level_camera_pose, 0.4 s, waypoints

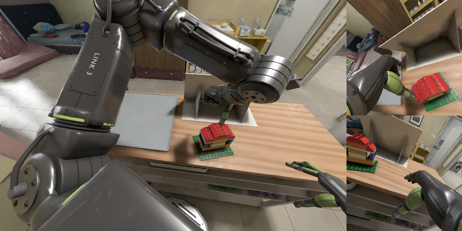R 404 437 97, -24 91 34, 24 -28 93, 96, tips 15 -12 123, 21 106 124, 4 106 125, -13 107 122, -28 104 102. L 155 297 303, -1 100 6, 17 6 -98, 63, tips 15 7 125, 15 -99 126, 6 -43 74, -10 -40 66, -22 -39 60. Base. Head 33 47. Camera 509, 0 73 68, 100 0 0
R601609274476591534524472593096t500500500i500500500m500500500r500500500l500500500 L539574326499600506517506402063t500500500i500500500m500500500r500500500l500500500 B500500500 E500500

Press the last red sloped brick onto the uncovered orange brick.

R601609274476591534524471593096 L532564310499600506517506402064t500501499i500499500
